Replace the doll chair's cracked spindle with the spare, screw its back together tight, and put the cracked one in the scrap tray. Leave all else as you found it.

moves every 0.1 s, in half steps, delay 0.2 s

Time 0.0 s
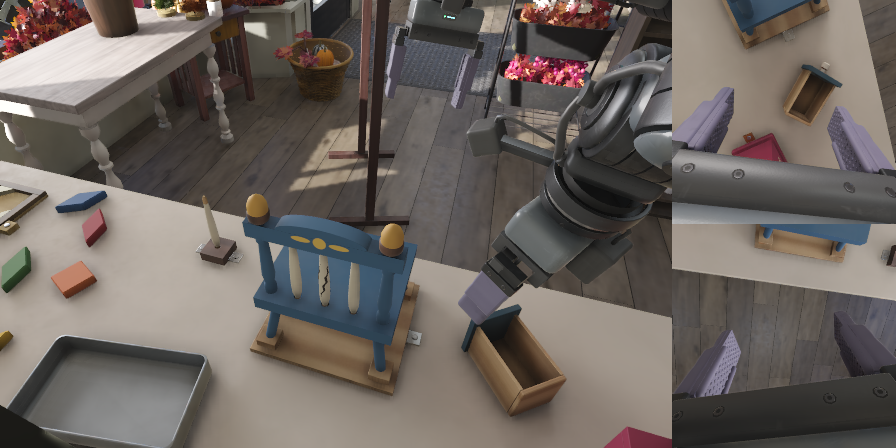C543 R533577400484596479401484502094e628543423 L542586318489597522580495560094e604513253

hold
B500499502
B501496507
B503492513
B505489520
B507485527
B508481534
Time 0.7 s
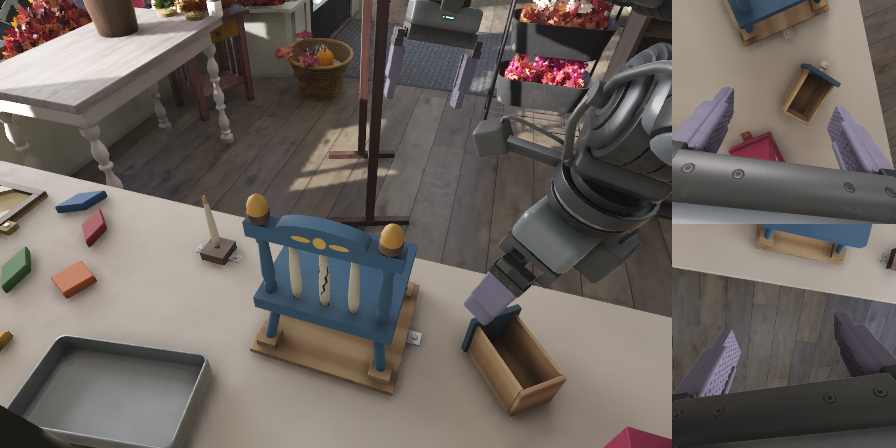C543 R532577400485596478401484498094e626543426 L544586318489597522577495563094e609513256

B509478540
B511475546
B512472552
B514469557
B515466562
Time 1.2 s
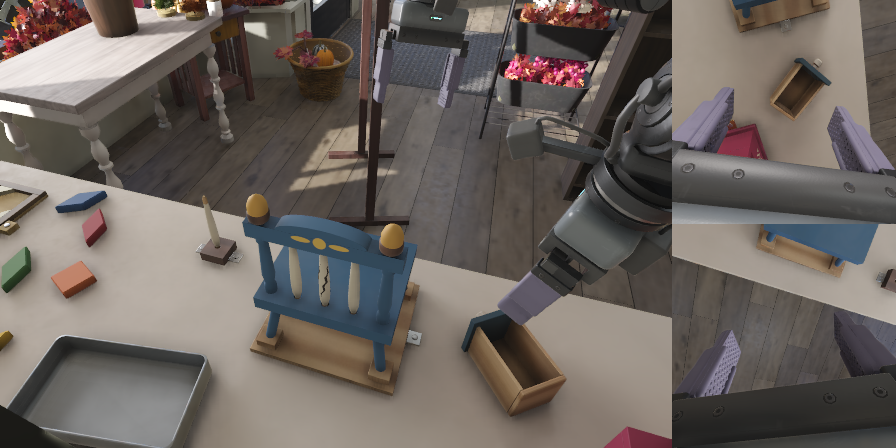C543 R527577398488596476403484482094e616543440 L552586320485597520566495575094e626513268

B516463566
B517461570
B519460573
B520459576
B520457579
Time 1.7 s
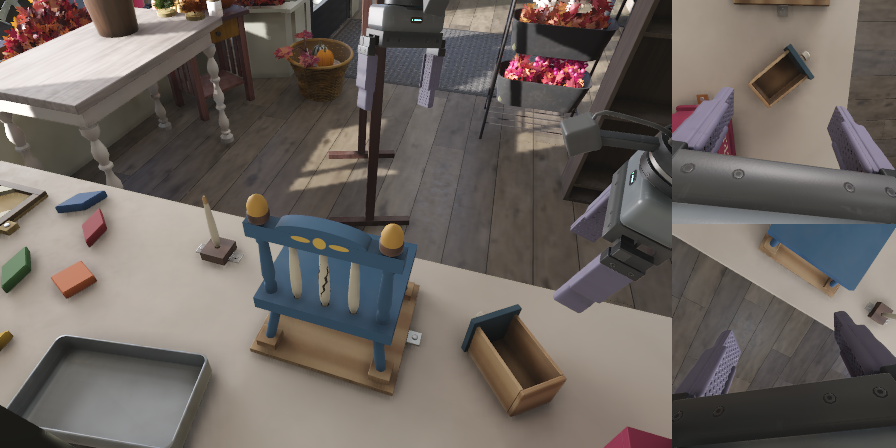C543 R521577395495596474411484458094e595543457 L565586325481597516545495589094e649513294

B520456582
B521455583
B521455583
B521455583
B521455583
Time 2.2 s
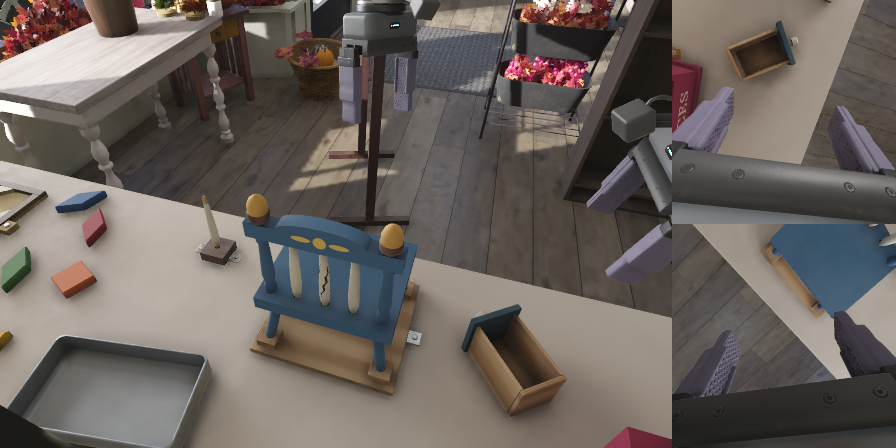C543 R514577388503596474428484433094e566543470 L578586336477597509515495599094e667513332

B521455582
B521456581
B520457579
B520458577
B519460573
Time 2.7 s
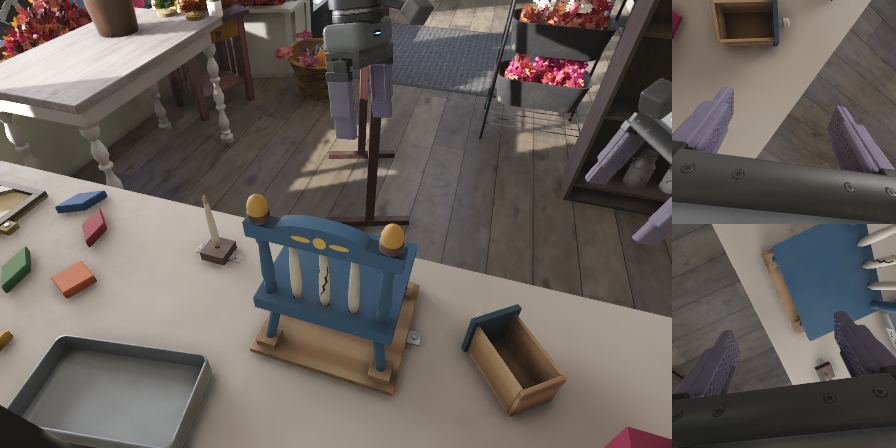C543 R510577379511596476452484414094e534543474 L586586349475597501484495599094e673513374

B517462570
B516465566
B515467561
B514469556
B512472551
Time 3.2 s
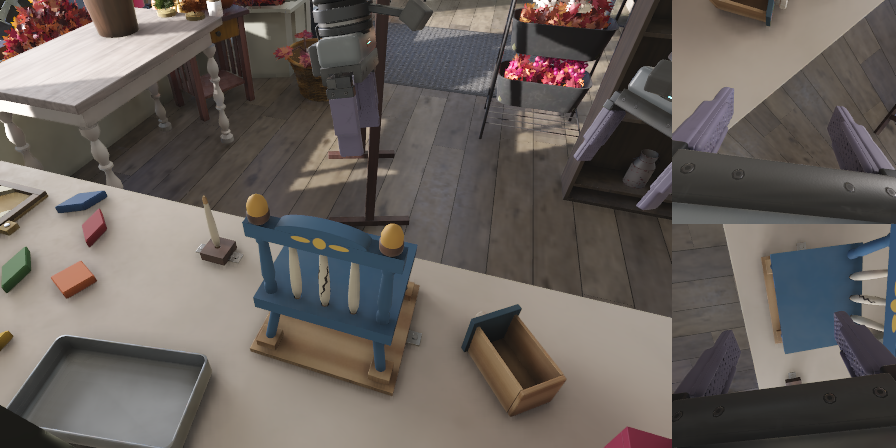C543 R508577372517596480476484404094e507543469 L590586362476597495459495591094e667513408

B511475546
B509478540
B508481534
B506485527
B504489520
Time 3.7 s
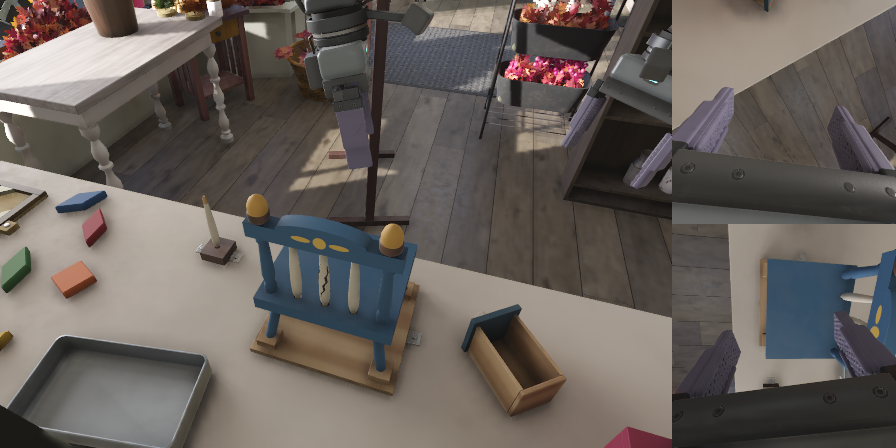C543 R508577367520596483493484402094e491543462 L591586371477597491444495583094e659513429

B503493513
B502496507
hold
hold
R500500500500500500466 L498500498500500500466
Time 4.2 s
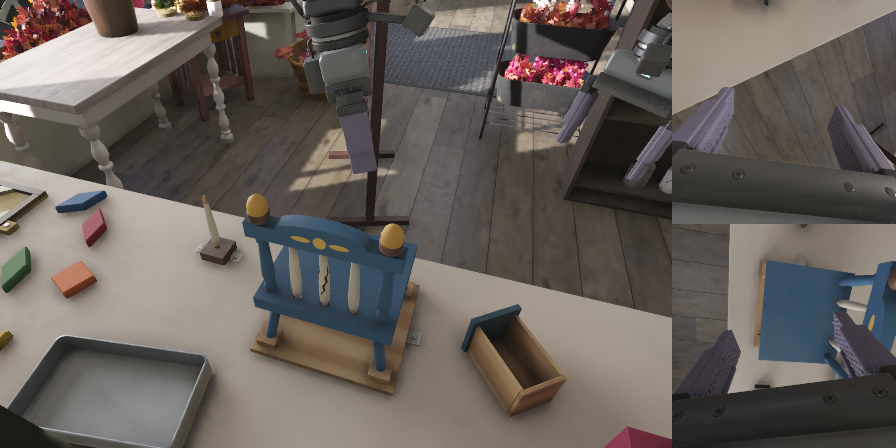C543 R509577365521596484497484401094e487543460 L591586373477597490440495580094e656513435

R490498493496498502500 L487496491500504498500e508494468
R477494483492494506500 L471494484500510498500e512490433
R462488470487488511500 L450488471500518496500e504494394
R452486463483484515500 L436486463500524494500e476516379
R448486461481484517500 L436484459500526494500e450532393
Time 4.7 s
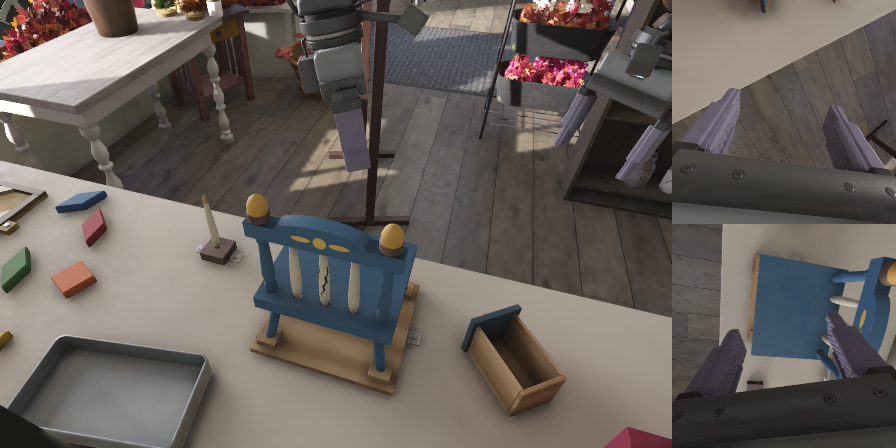C543 R504576362518596479503478402067e485543459 L584584370479597491447496585068e657512421

R450486465483486515500 L436484463500524494500e452516390
R454486466483486513500 L438484463500524494500e461486376
R456486462483488513500 L442484461500524494500e463468376
R456488464483488515500 L442484465502522494500e456464384
R454486466483486515500 L440484465502522494500e448462393
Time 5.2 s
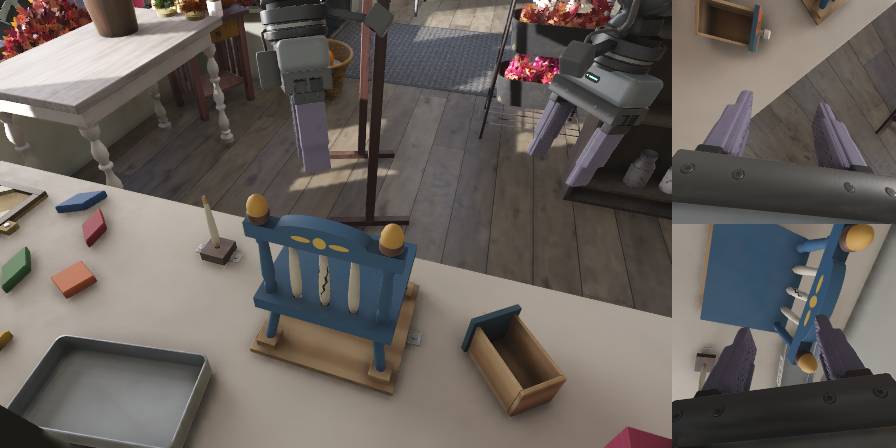C543 R491572351508593465520464409060e479544457 L567580359483598495468499595060e646513389

R454486464483484515500 L434484461500526494500e436460397
R452484461481484515500 L430484456500528494500e425458402
R454484464483486513500 L423480452500528492500e413454409
R465490474487490511500 L417478448500532492500e401450415
R477494483491482515500 L413476445500534492500e392448426
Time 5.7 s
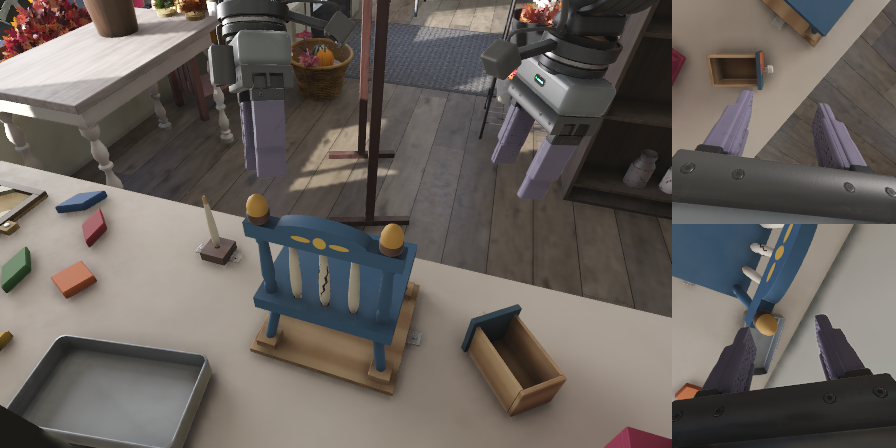C543 R478568341501587450538454420060e479543456 L549576348489599499491501600060e627502362

R490498493496454530500 L411478447500534492500e386444436
R498498498498430544500 L411478447500534492500e385436446
R500500500501420550500 L413478449500532492500e386430458
R500500500501420550500 L425480454498528492500e394430472
R500500500501420548500 L448486467498520494500e421444484
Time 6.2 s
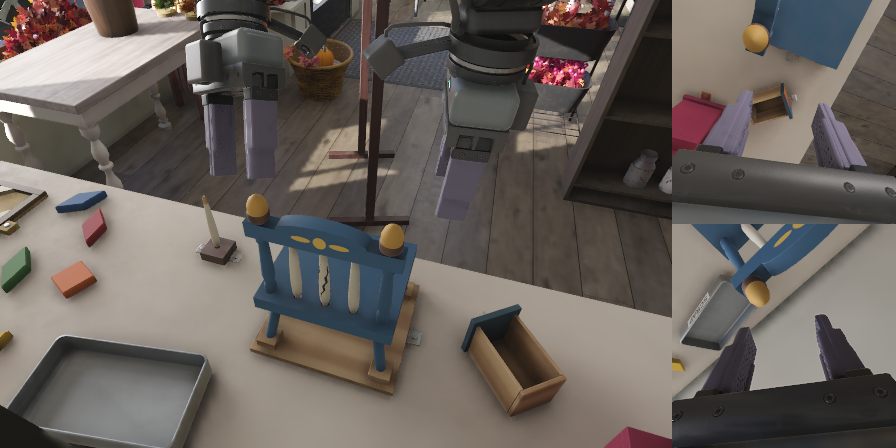C543 R475567339499585447582470452060e473543456 L525570334497600501523500597060e596485345

R500502502500434540500 L471492482500526498500e451454491
R502502502501464522500 L488496493500552500500e474448491
L496498498500576500500e484452493
L502500500500586500500
L502500502500572500500
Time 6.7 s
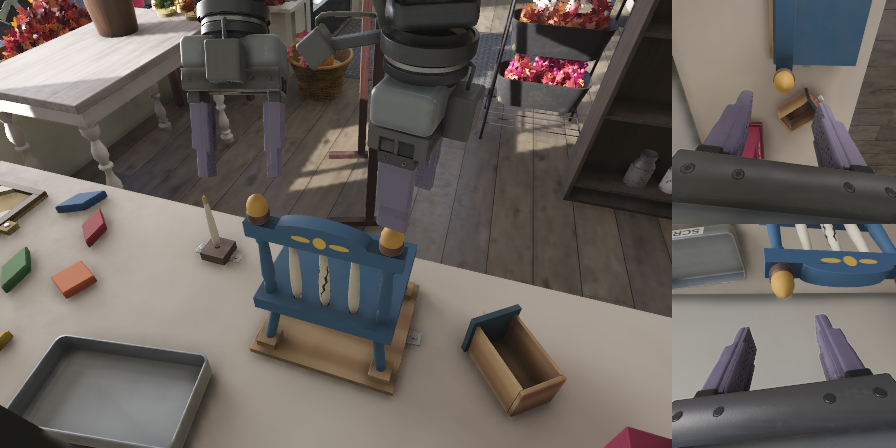C543 R475567339500585447600498495060e469543455 L517568329500600500561500579060e583471342

L500500500500538500500
hold
hold
L500500500500500500500
Re486496497
Re472494492
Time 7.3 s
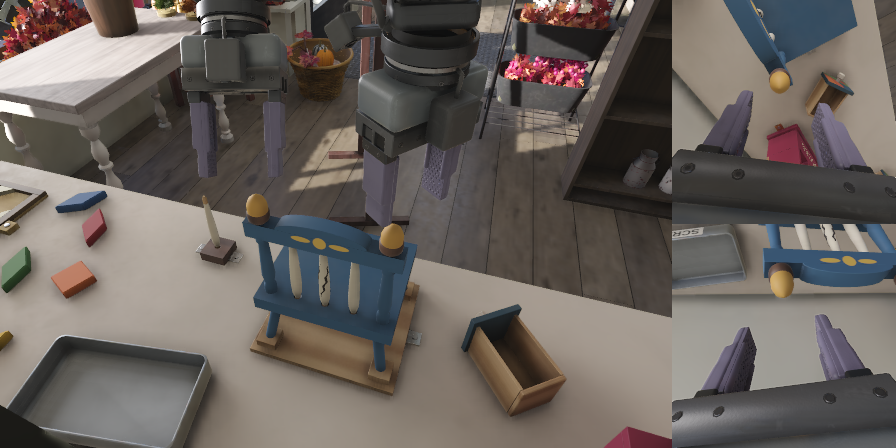C543 R475567339500585447600497495060e469543455 L517568329500600500584500555060e582468342

R498498498e463492488
Re463492484
Re459490480
Re455488478
Re451484477
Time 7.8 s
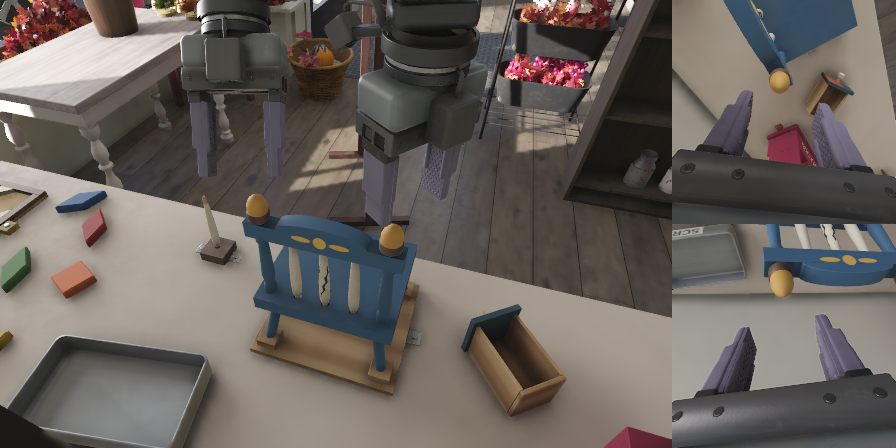C543 R475567339499585447600497495060e459541451 L517568329500600500584500554060e582468342

Re447480475
Re440474473
Re436468469
Re414452459
R494498498500500500500e422450462 L496498498
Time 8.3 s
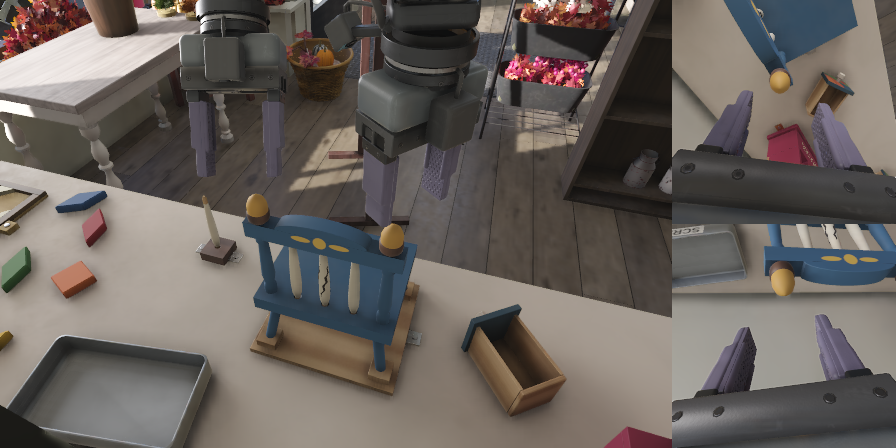C543 R476567339500585447600497495060e444535444 L517568329500600500584500554060e582468342

Re436450465
Re438444465
Re442438463
Re448436463
Re454434462
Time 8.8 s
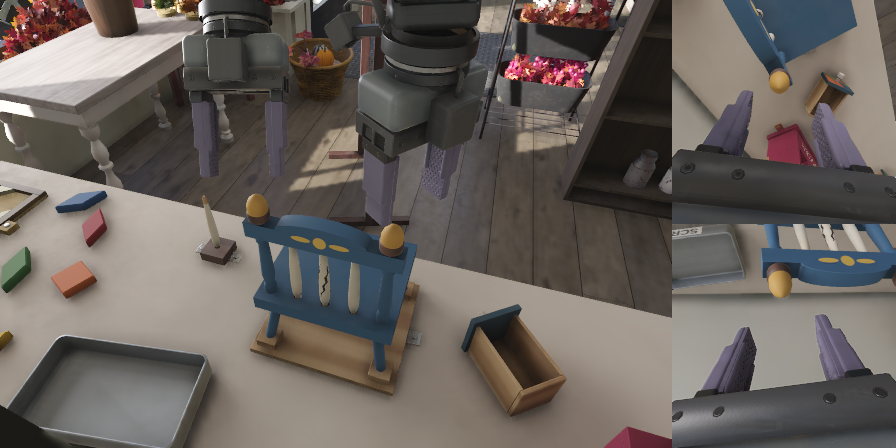C543 R476567339500585447600497495060e426520434 L517568329500600500584500554060e582468342

Re460432462
Re466430462
Re474428459
Re480428461
Re486428461
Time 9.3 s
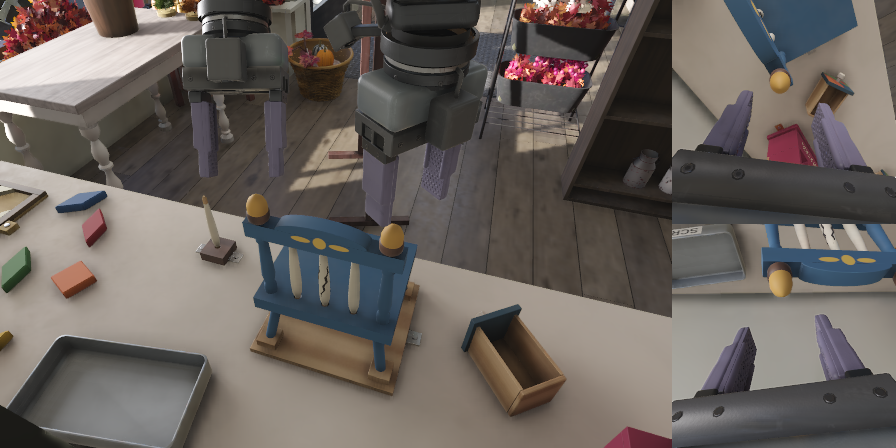C543 R475567339500585447600497495060e415501424 L517568329500600500584500554060e582468342

Re492432462
R498500500
hold
hold
hold
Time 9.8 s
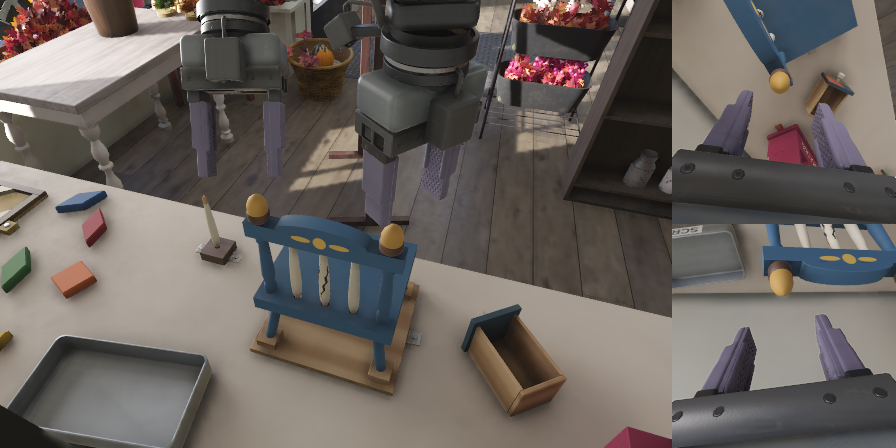C543 R475567339500585447600497495060e413488417 L517568329500600500584500554060e582468342

R500502502508500500500e509492485
R500504504518500501500
R500502504526500501500
R500504508534500500500
R500502508536500500500
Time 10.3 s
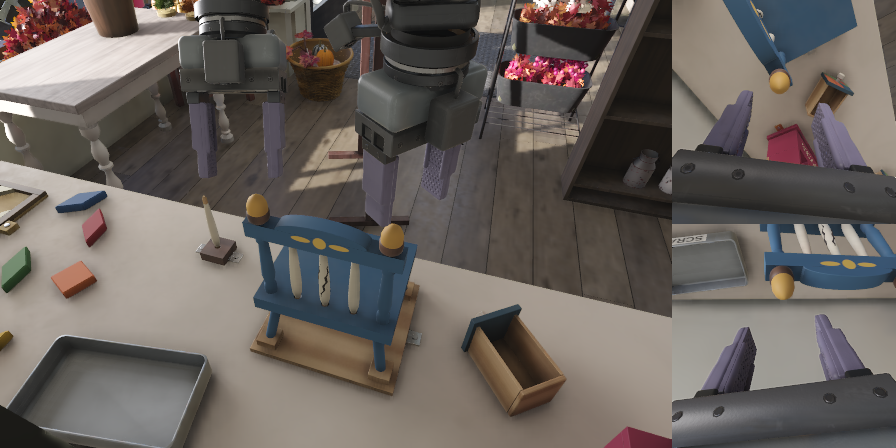C543 R475567340500589455600498495060e416487413 L517568329500600500584500554060e582468342

R500502508536500500500
R501502510536500500500e542474456
R501500510534500500500e544462454
R500500508528500501500e540464460
R500500506522500501500e534472468
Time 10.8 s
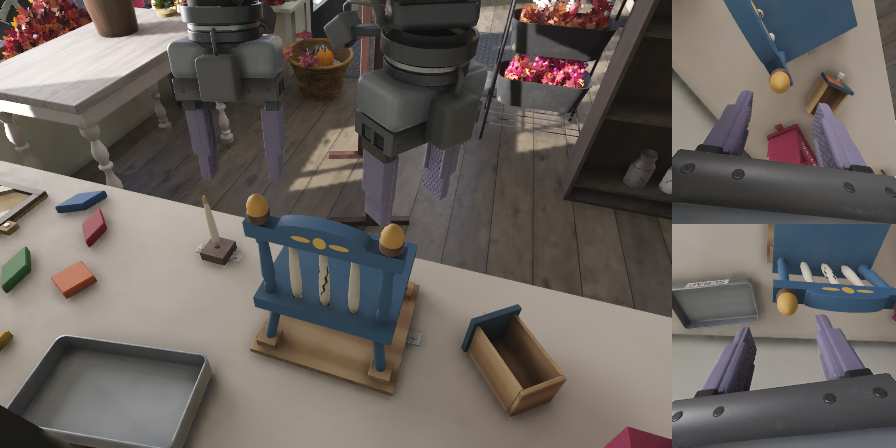C543 R475568342500599486600499494060e427481401 L517568329500600500584500554060e582468342

R500500504512500501500
hold
hold
hold
hold
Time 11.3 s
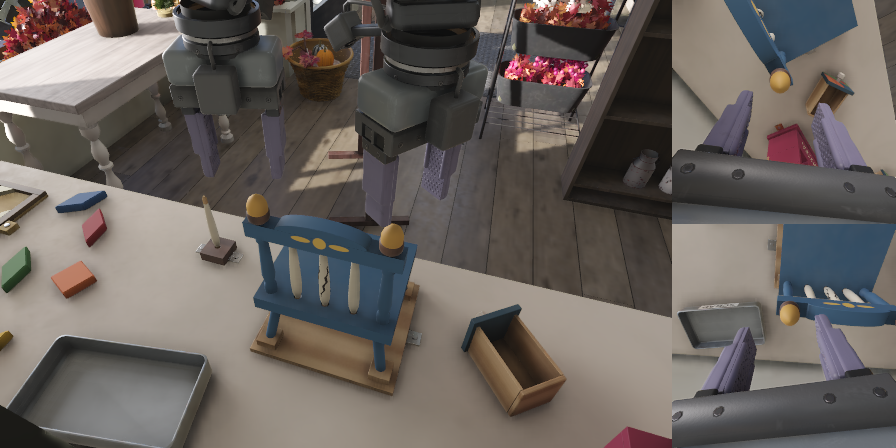C543 R475568343500600500600500494060e432477397 L517568329500600500584500554060e582468342

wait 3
Re500500498 Le504504500
hold
R498498498e498506498 L500498500e506506498
Re498508500 Le506508496
Re498510500 Le506510498
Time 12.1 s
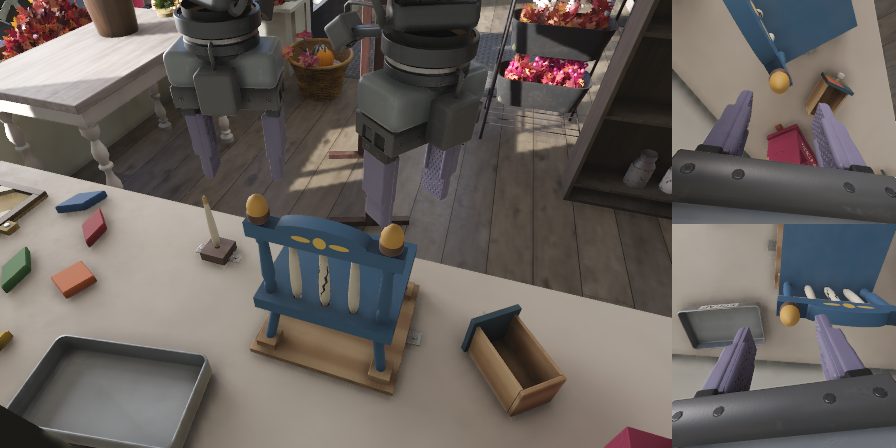C543 R475568343500600500600500494060e431477397 L517568329500600500584500554060e582469342

Re498510500 Le504508498
Re498514500 Le506512498
R502498500e496514498 Le506512498
Re496514498 Le506512498
R500500502502500500500
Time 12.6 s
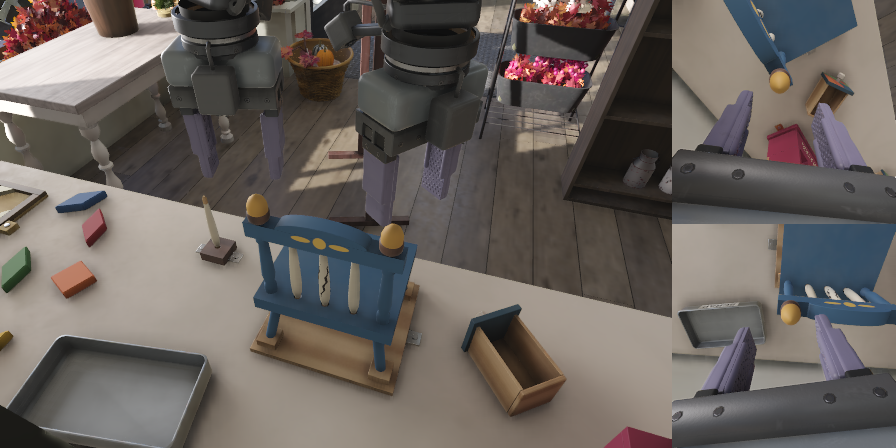C543 R475568343500600499600500494060e430481397 L517568329500600500584500554060e584472341

Re498512500 Le504510500
Re496516500 Le506518500
Re496516500 Le508524500
Re496504498 Le506518500
Re496502498 Le506516500
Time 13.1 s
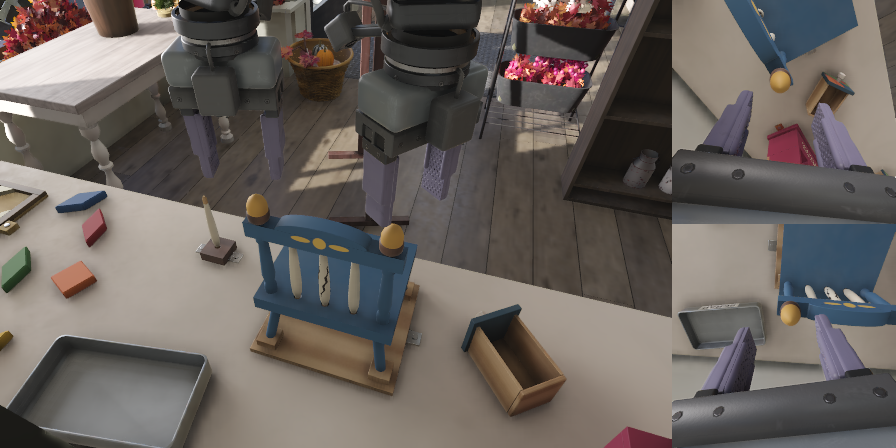C543 R475568343500600500600500494060e429485396 L517568329500600500584500554060e585477341

R500498500e498502500 Le506520500
Re498502500 Le506518502
Re498502502 L500498500e504518502
Re500504502 Le504520502
Re500504502 Le504522502
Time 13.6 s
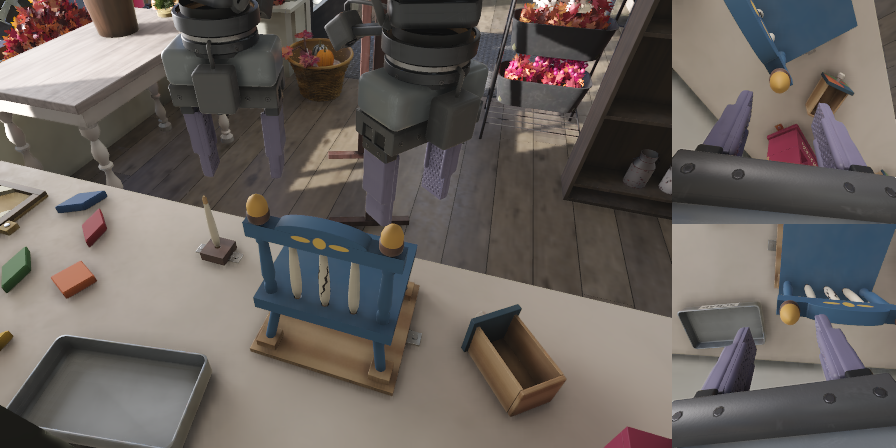C543 R475568343500600500600500494060e429485396 L517568329500600500584500554060e586482341

Re502502504 Le502518502
Re502504504 Le502516504
Re502506506 Le502514504
R500500500e502506506 Le502508506
Re504504506 Le500504508
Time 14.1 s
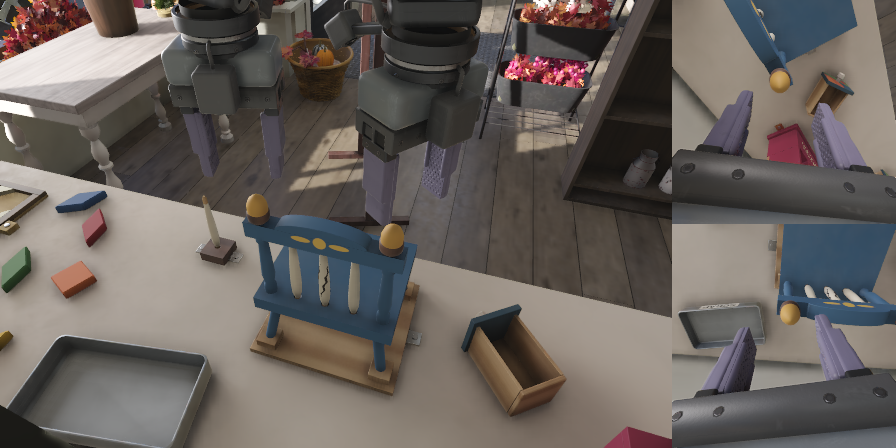C543 R475568343500600500600500494060e429487397 L517568329500600500584500554060e587487342

Re504506506 Le500506508
Re504506506 Le500508508
Re504506508 Le500506508
Re506506508 Le501506510
Re506508508 L500502500e501508510
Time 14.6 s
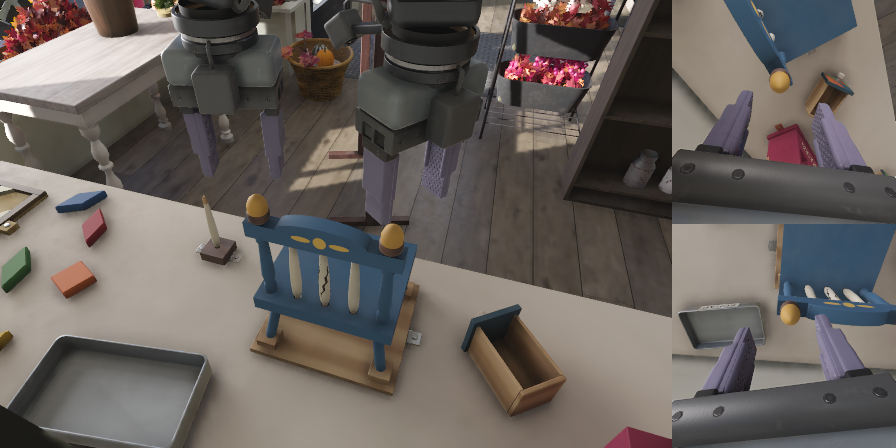C543 R475568343500600500600500494060e430488399 L517568329500600500584500554060e587488344

Re506508508 Le501508510
Re506508508 Le501508510
Re508510508 Le501508512
R500502500e506508508 Le501508510
Re506506508 Le500506508
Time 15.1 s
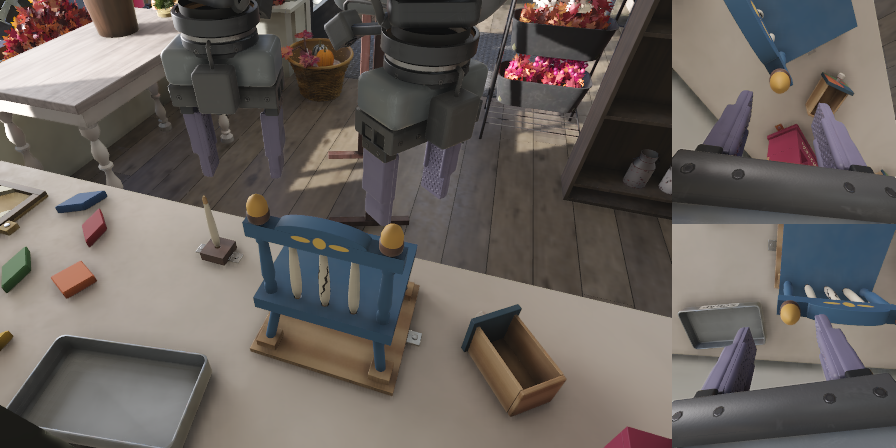C543 R475568343500600500600500494060e432490401 L517568329500600500584500554060e587490347

Re504504506 Le500504508
Re504506504 Le500506506
Re504504504 Le500504506
L500502500
R500502500
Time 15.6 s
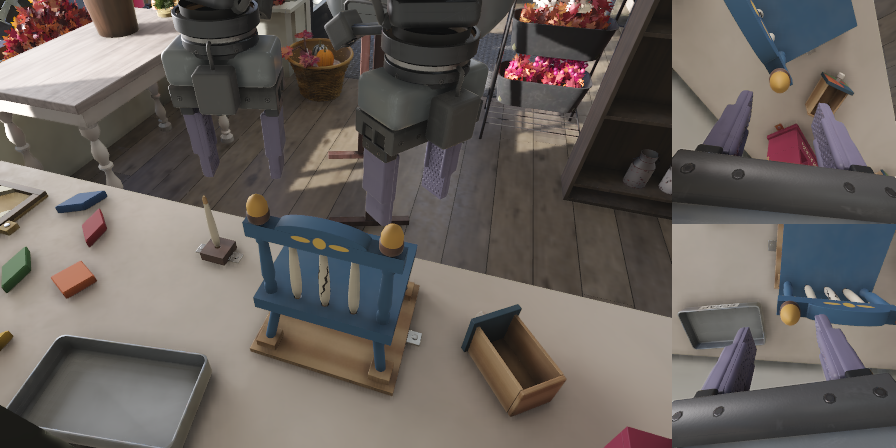C543 R475568343500600500600500494060e434492403 L517568329500600500584500554060e587492349

Re500502502 Le500502502
hold
hold
hold
hold
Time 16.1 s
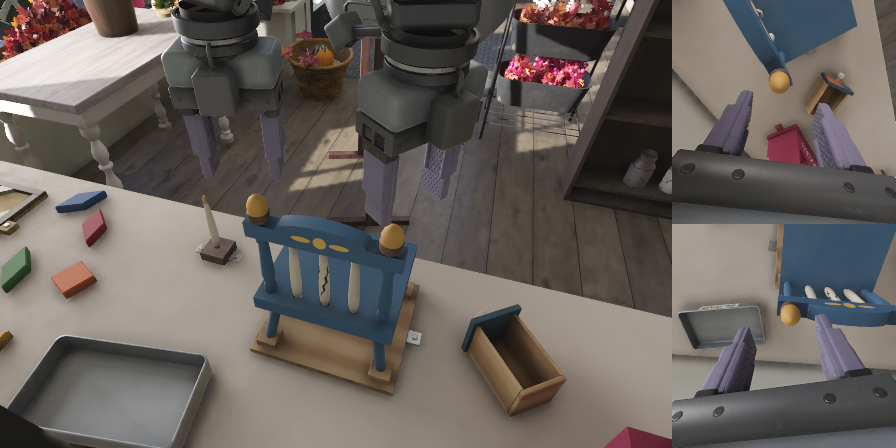C543 R475568343500600500600500494060e434492403 L517568329500600500584500554060e587492350

hold
R502506500500504500476 L500502500500534500476e499468516
R504514498500508500500e504496500 L498502500500564500500e494442532
R506524498500512500500e506494500 L496510502500552500500e490454529
R508528498500516500500e508496500 L492526504500526500500e489478515
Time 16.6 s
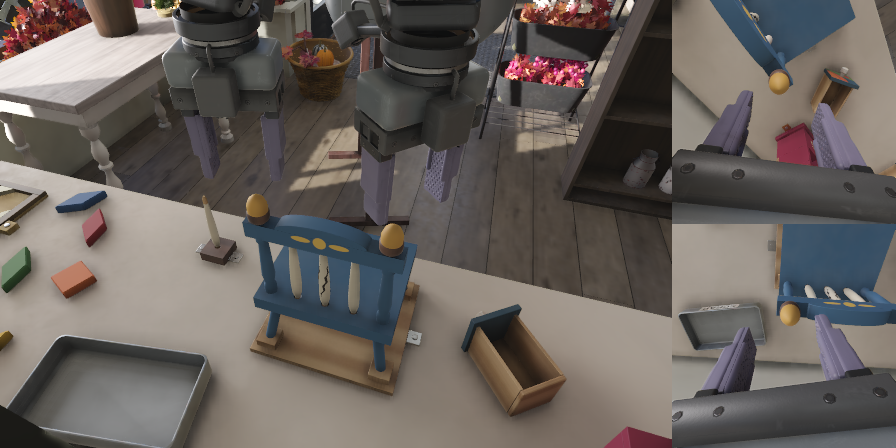C543 R476569343500600500600500491053e434492403 L517568329500600500594500533060e586486353

R508532498500516500500e508496498 L490540503500516502500e486494505
R506534498500516500500e508496498 L490546503500518502500
R502536500500516500500e504500498 L492546502500516500500
R500536500498514500500e498508496 L496540502500510500500
R500530500498510500500e496512496 L500530500500508500500
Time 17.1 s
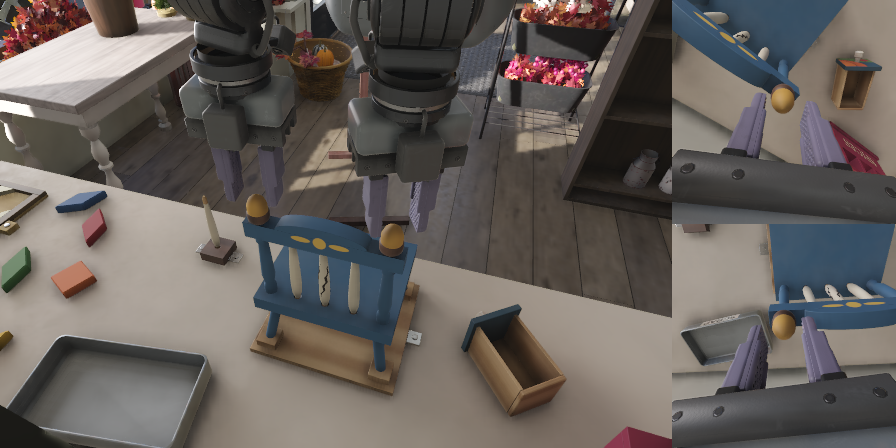C543 R477578343500600500597500476036e437491402 L515578330500600500599500513036e582485354

R502520500500508498500 L502520500
R500510500 L500508500500502500500
L498502500
hold
R500500500500500500464 L500500500500500500464
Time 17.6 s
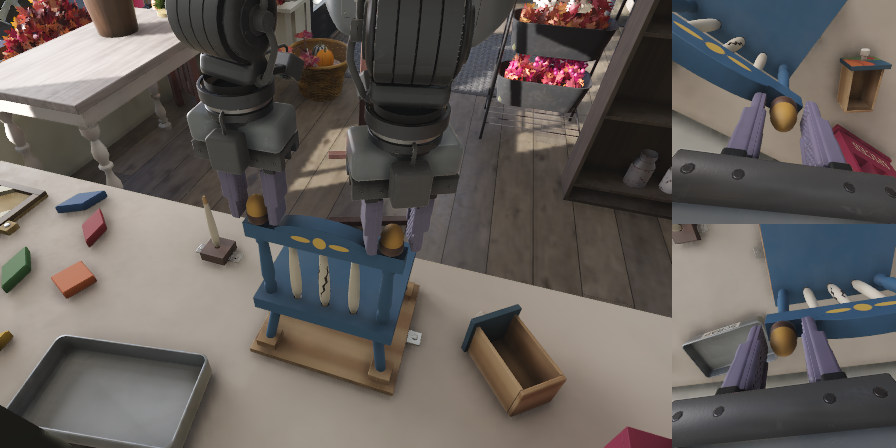C543 R477583343500600500595500470036e436493401 L514583330500600500600500509036e581487353

hold
hold
hold
hold
hold
hold
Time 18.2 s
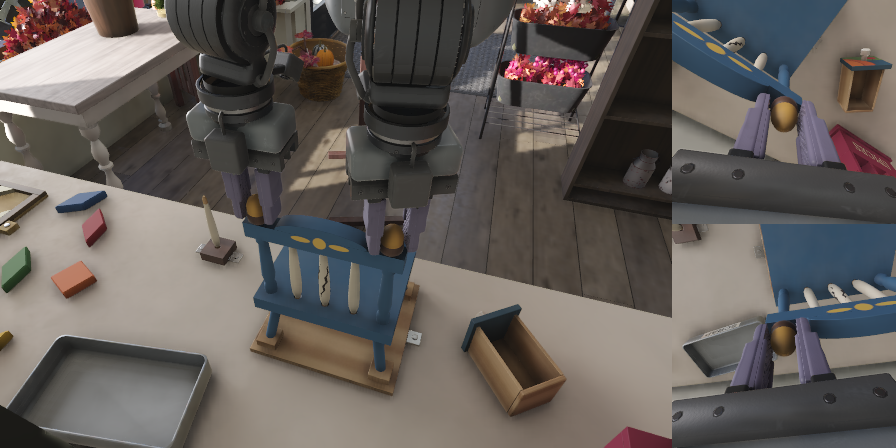C543 R477583343500600500595500470026e436493401 L514583330500600500600500509027e581487353

hold
R500500500500454500500 L500500500500454500500
R500500500500408500500 L500500500500408500500
R502500500500390500500e516474505 L500500500500390500500
R502500500500390500500 L500500500500390500500
R502500500500390500500e518472507 L500500500500390500500
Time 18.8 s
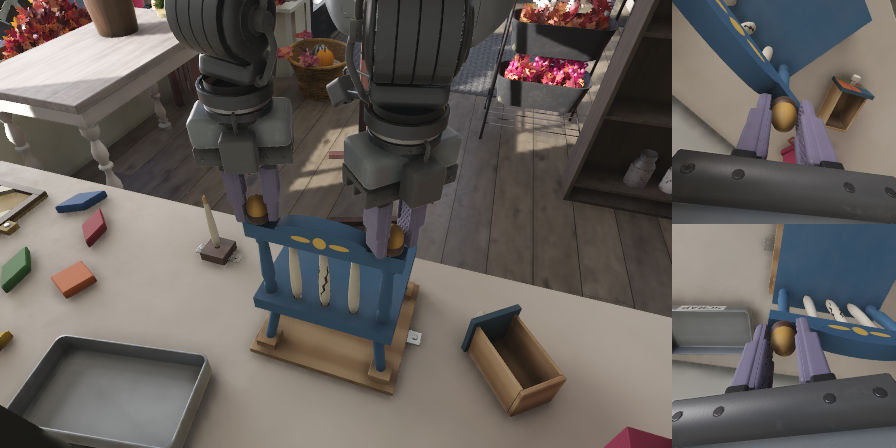C543 R477583343500600500597500524025e437490402 L514583330500600500580500560026e583491351

R502500500498390500500 L500500500500390500500e504504498
R502500500498390500500 L500500500500390500500
R502500500500390500500 L500500500500390500500e502496502
R502500500500390500500e512486503 L500500500500390500500e502496502
R502500500498390500500 L500500500500390500500e500492504
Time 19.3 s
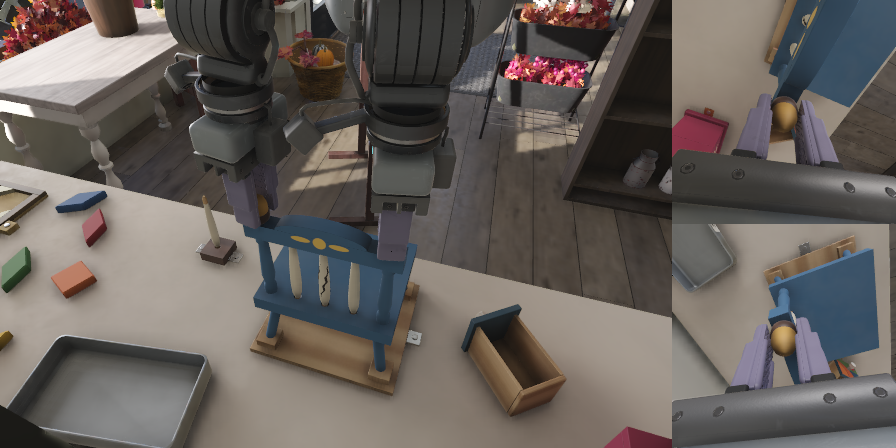C543 R477583343500600500528500596025e442483404 L514583329500600500489500599026e583493349

R502500500498390500500e502496502 L500500502500390500500
R502500500498390500500e496504498 L500500502500390500500e502498502
R502500500500390500500e498502500 L500500502500390500500
R502500502500390500500e496502500 L500500502500390500500e502500500
R502500502500390500500e494504500 L500500502500390500500e500498500
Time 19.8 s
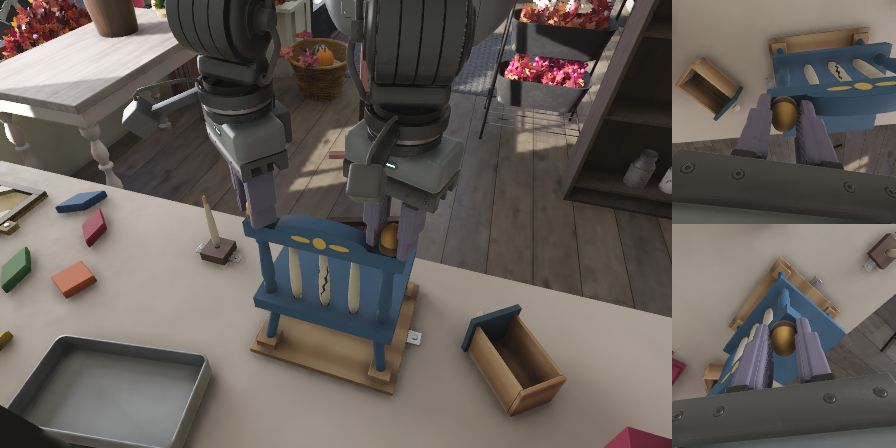C543 R477583342500600500431500573025e444482404 L514583329500600500409500541026e583493349

R502500502500390500500e498500500 L500500502500390500500e500496502
R502500502500390500500e498500500 L500500502500390500500e500500500
R502500502500390500500e500498502 L500500502500390500500e500498502
R502500502500390500500e500500502 L500500502500390500500e500500500
R502500502500390500500e498502500 L498500502500390500500e502504498
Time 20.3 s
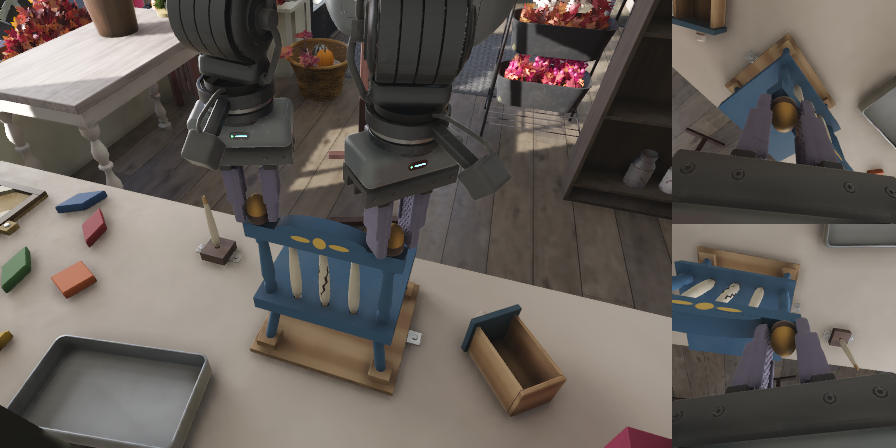C543 R477583342500600500403500477025e443482404 L515583329500600500419500442026e583492350

R500500502500390500500e500498500 L498500502500390500500e500500500
R500500502500390500500e500500500 L498500502500390502500e502500500
R500498502500390500500e502500500 L498500502500390502500e502498500
R500498502500392500500e502500500 L498500502500390500500e502502500
R500500500500390500500e500500500 L498500500500390500500e500498500
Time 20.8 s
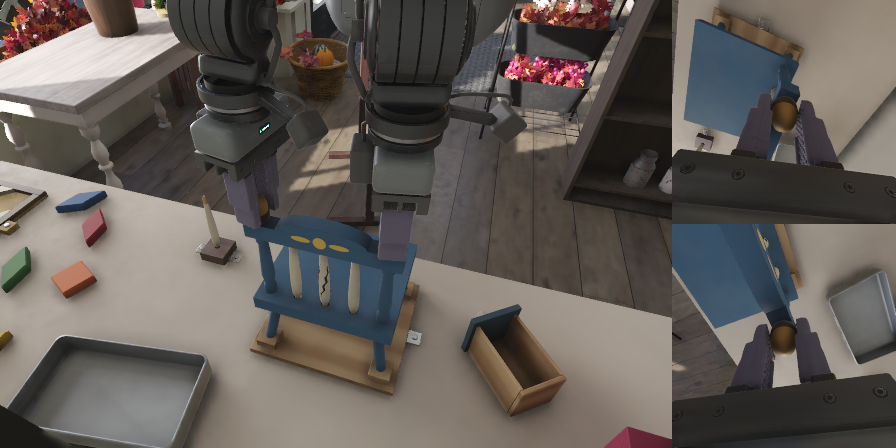C543 R477583342500600500470500405025e443482404 L515583329500600500509500400026e583493350

R500500500500390500500e504496500 L498500500500390502500
R500500500500390500500 L498500500500390502500
R500500500500398500510 L498500500500398502510e502504498
R500500500500436500509 L498500500500436500508
hold
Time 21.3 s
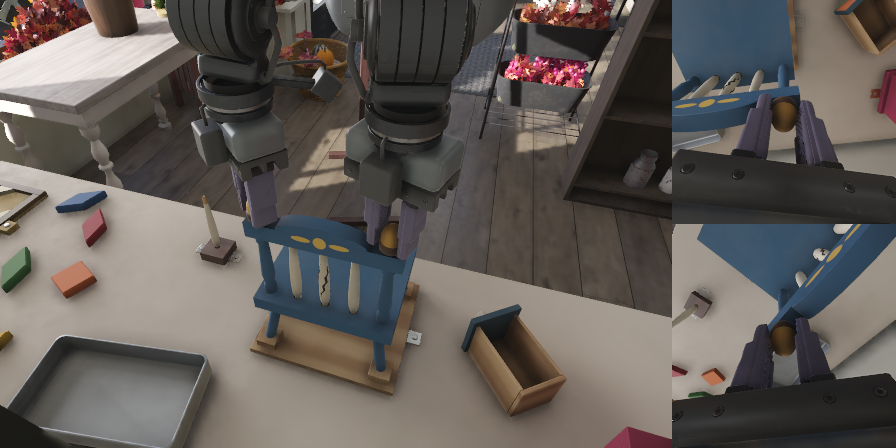C543 R477583343500600500565500424025e446479405 L515583330500600500589500455026e584494349

hold
L500500500500500502500
R500500500500500500500
R500500500500508500500 L502500500500508500500e498492504
R500500500500546500500 L498500500500546500500e492484508
